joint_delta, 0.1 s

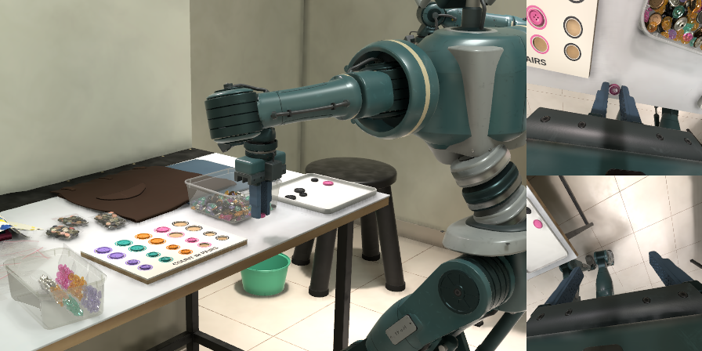R joints 108 73 -92 124 -77 100 -125, 352 -298 221, 0 0 -100, -5 -100 0, 110. L joints 77 83 -93 135 77 -79 61, 298 307 60, 0 -1 -100, 14 -99 1, 19. Torso joints 306. Base. Camera -876 1333 602, 72 -63 -29, -66 -75 1

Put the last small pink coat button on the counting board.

L491579510450523520371496 B500500500
